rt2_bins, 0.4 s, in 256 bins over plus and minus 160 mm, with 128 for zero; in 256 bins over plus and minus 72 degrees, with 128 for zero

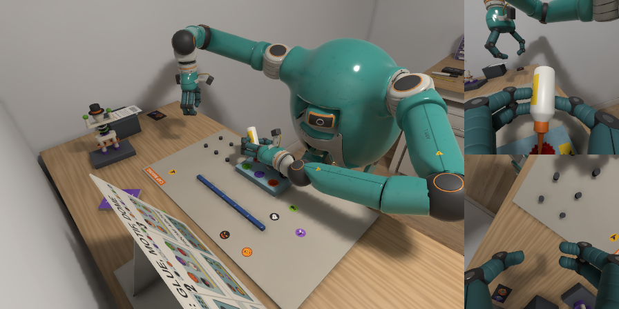R 425 -321 119, -1 0 -100, 78 63 -1, 48, tips 0 -33 129, 12 32 130, -12 32 130. L 365 -92 68, -18 -98 -11, -95 20 -24, 25, tips 0 23 129, 12 -19 131, -12 -18 131. Base. Camera 880 442 557, -51 -63 -59, -75 66 -5

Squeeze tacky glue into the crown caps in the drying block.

0 128 128 128 128 128 128 158 128 128 128 128 128 128 128 128 128 165 128 127 128 128 128 234 128 128 128 128 128 128 128 128 128 128 128 128
